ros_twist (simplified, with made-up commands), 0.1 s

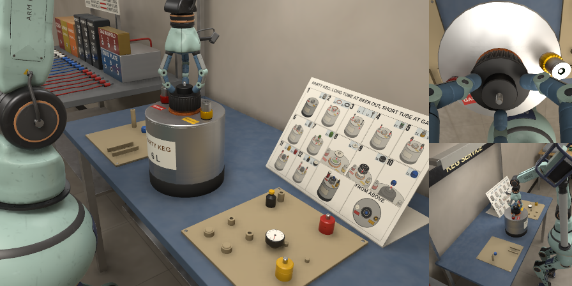R 354 50 271, 0 0 -100, -60 -80 0, 53, tips 0 -35 146, 30 17 146, -30 18 146. Base. Camera -136 -755 556, 53 73 -43, 81 -59 1

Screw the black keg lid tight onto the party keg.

twist: {linear: {x: -0.001, y: 0.005, z: 0.001}, angular: {x: -0.06, y: 0.01, z: 2.22}}
gripper: {position: 0.053}
thumb: {thumb_x: 0.000, thumb_y: 0.000, thumb_z: 0.000}
index: {index_x: 0.000, index_y: 0.000, index_z: 0.000}
middle: {middle_x: 0.000, middle_y: 0.000, middle_z: 0.000}
cmd_vel: {linear: {x: 0.000, y: 0.000}, angular: {z: 0.00}}
